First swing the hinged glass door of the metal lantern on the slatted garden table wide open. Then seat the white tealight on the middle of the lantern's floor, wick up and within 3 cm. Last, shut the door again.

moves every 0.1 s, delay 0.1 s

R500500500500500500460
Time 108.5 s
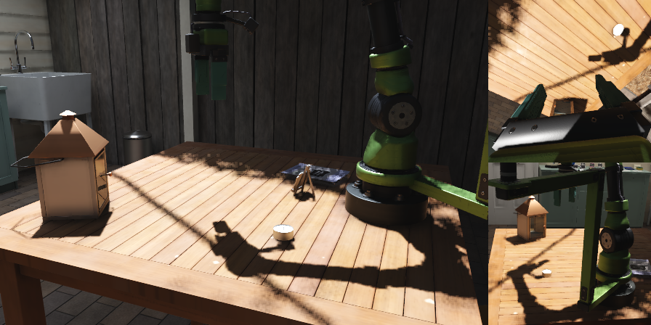C516 R484529468500600500539500408094e561461463

R496503501500501501460
R490509502500502503460
R479518503499504506460
R467527505498506510460
R459535507498508513471
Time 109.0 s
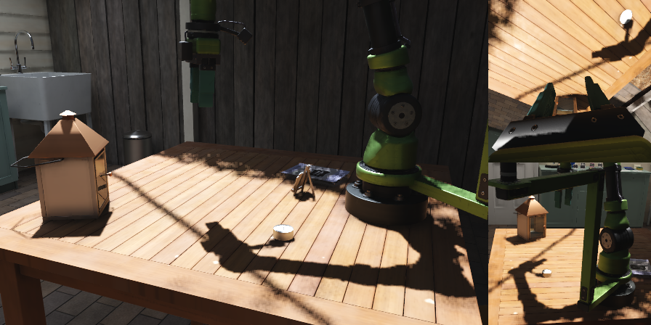C516 R475537469491600499534502406043e556462464

R453539507497509514500
R450541508497509515500
R450541509496509516500
R453538508496509515500
R456535507496508514500
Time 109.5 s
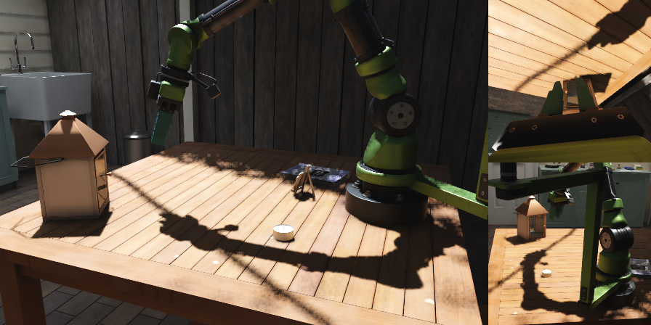C516 R449558474465594496516502401028e538470466

R465528505497506512500
R476518504498504508500
R487510502498502505500
R495504500499501502500
R499500500
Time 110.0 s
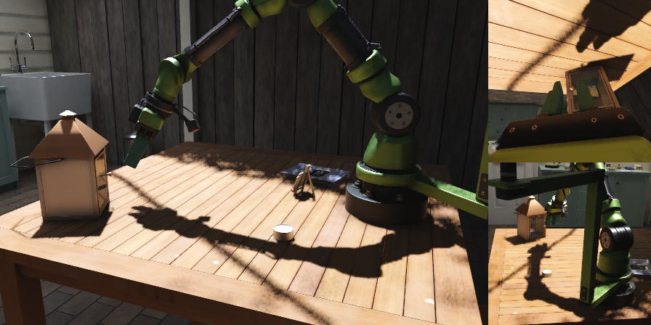C516 R438568475453588495509500400028e530476468

hold
hold
hold
R496503500500500499500
R492506499500500497500
R487510498501500494500
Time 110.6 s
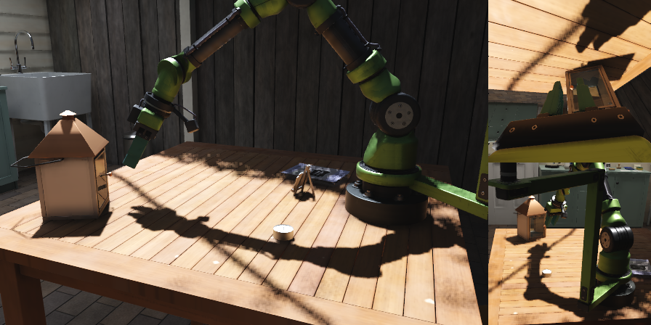C516 R437568475454589496510500400028e530476468

R482513498501500492500
R482514499501500494500
R486512499500500496500
R491508499
R495504499
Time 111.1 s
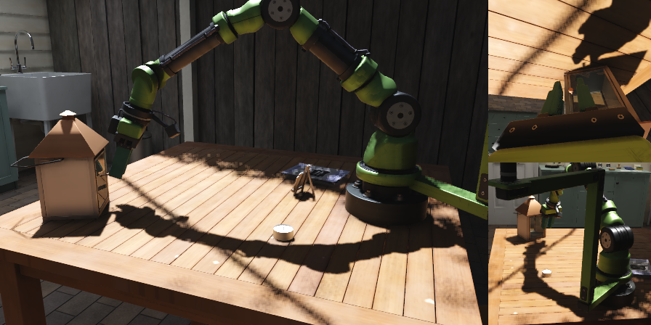C516 R429575474464593496510500400028e518488466

R498502500
hold
hold
R500499500500500500472
hold
R500500500
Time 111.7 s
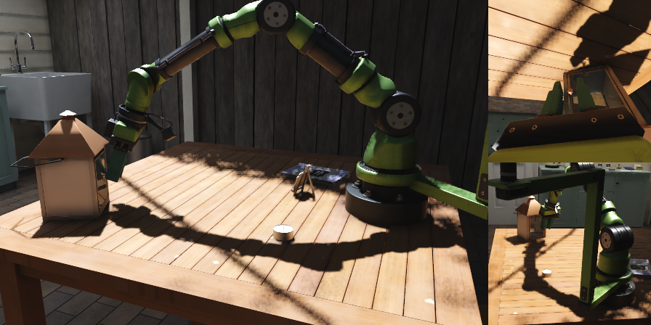C516 R428575474464593496510500400028e518488466

hold
hold
hold
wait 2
R502500500500502500500
R505500499500506500500
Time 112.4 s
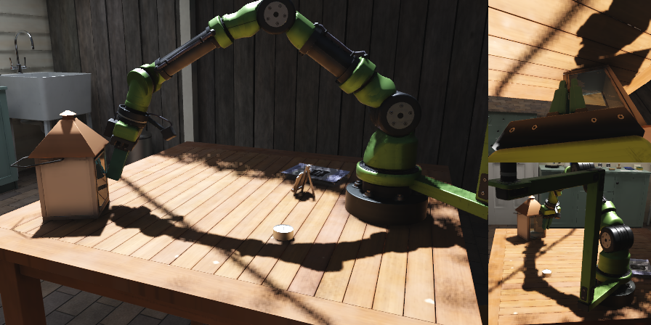C516 R428575474464593497509500400009e518488466

R509500499500511499500
R512500497500516499500
R515500495500521499500
R517500494500523499500
R516500492500524499500
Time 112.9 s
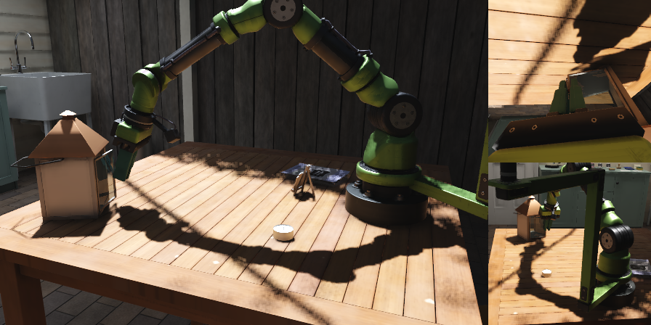C516 R434575473466594507480500402009e522484456

R516500491499524499500
R515500489499525499500
R514500487500525499500
R512500486500524499500
R511500485499524499500
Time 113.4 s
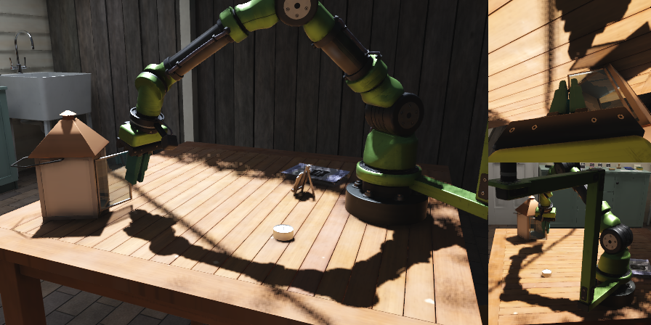C516 R442575467474594521438500422009e525485441

R509500484499525500500
R508500483499525500500
R507500483499524499500
R505500483499524499500
R503500482499524500500
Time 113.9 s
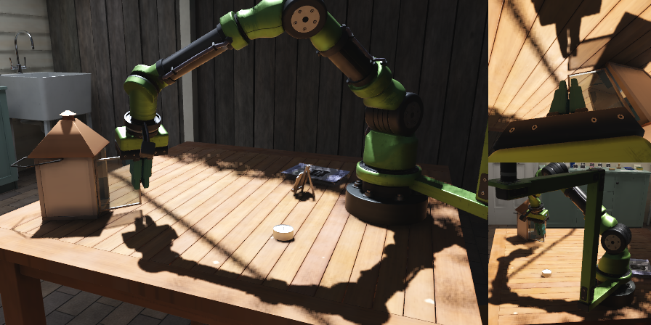C516 R447575458487595529409500459009e525491430

R502500482499524500500
R500500482499524500500
R498500481499525500500
R496500482499525500500
R494500483499524501500
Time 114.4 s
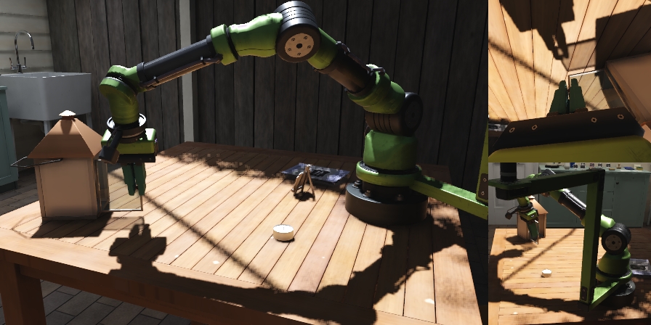C516 R447575449500595531400500500009e522499425

R494500485499521501500
R494500488499518500500
R495500492499513500500
R497500495500508500517
R498501498
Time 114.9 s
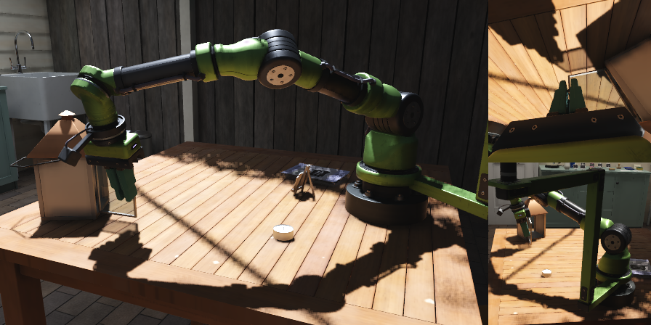C516 R445575441511596527407500538009e515510428

R499500499500501501500
hold
R500500500
hold
hold
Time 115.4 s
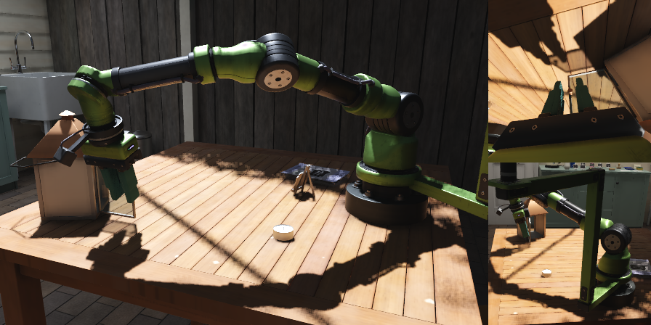C516 R444575441511596527408500540026e515510428

hold
R499497498
R499493494499499500500
R504489489496497499500
R512485484491495498532
R526485481484492497500
R539488481477488496500
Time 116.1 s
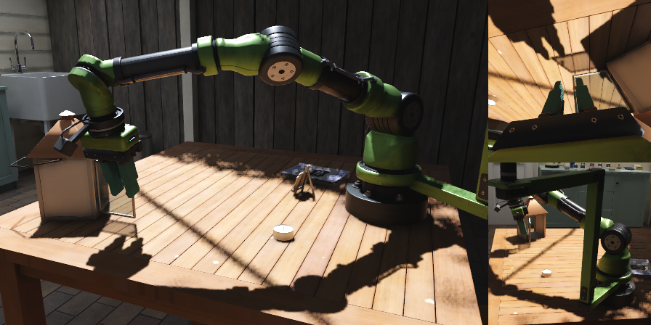C516 R448570435512598518406505534026e520501427

R549495485472486497500
R555501489470486498500
R558505494468487498500
R557507499468488499500e516471533
R556509502468489500500
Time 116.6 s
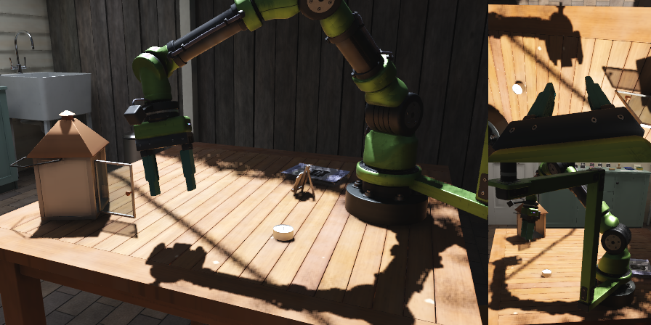C516 R476569429517593468402519502058e535477440

R555511504468490500500
R555511506469491501500
R554510507469493502500
R550509508471494502500
R544508508475495502500
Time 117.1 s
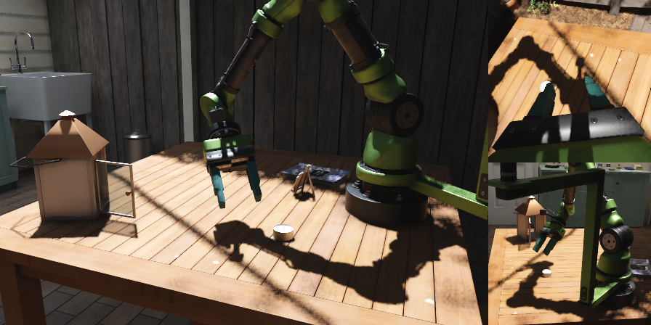C516 R506575432524562425403509477058e531475458

R533505505482497502500
R521503503489498501500
R510501502495499501500
R502500501498500500500
hold
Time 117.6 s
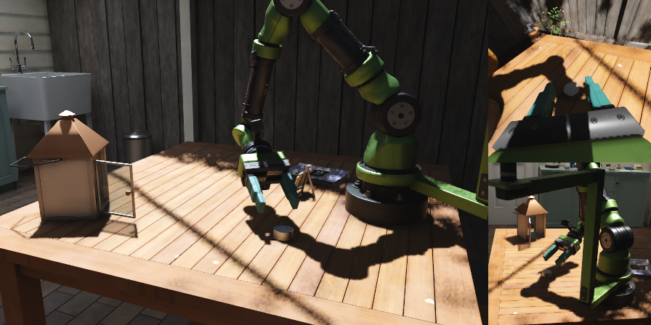C516 R519577434525543413404499472058e526480466

hold
R501504498
R502509495
R503514492
R504517490
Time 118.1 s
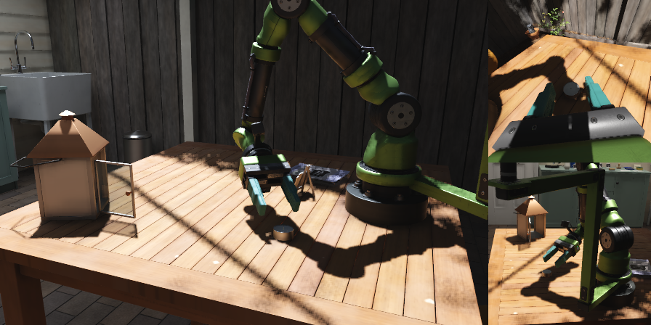C516 R519579432526542413404500472058e523482465

R504517490
R503514492
R501509495
R500505497
hold
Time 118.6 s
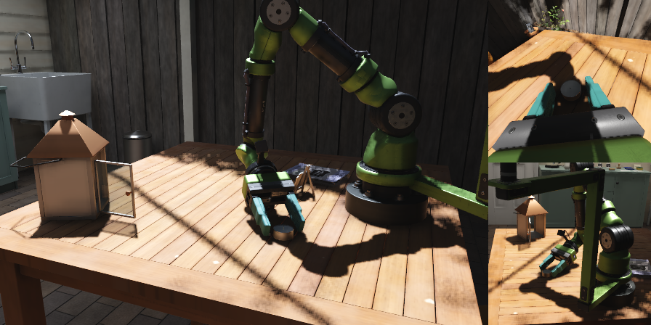C516 R521586428526542413404500472058e519487463

hold
R500500500500500500477
hold
hold
hold
hold
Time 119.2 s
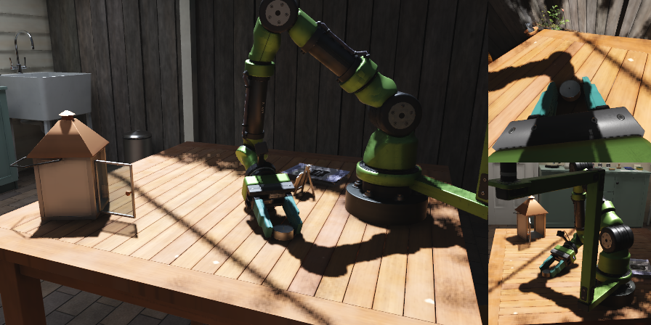C516 R521587428526542413404500472037e519487463

hold
hold
R500500500500500500497
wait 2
R499497501500500500495
R496493502500502500500
R486488505500508500500
R475486508500513500500
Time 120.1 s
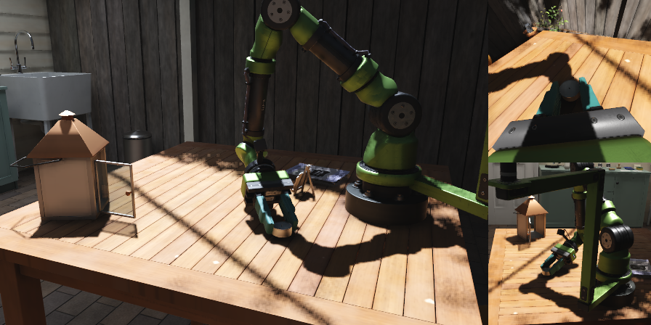C516 R518584429521542412403500477037e521485464

R462487513500520500500
R452489517500525500500
R447491519500528500500
R446493521500529500500e502498498
R446495522500529500500e499500494
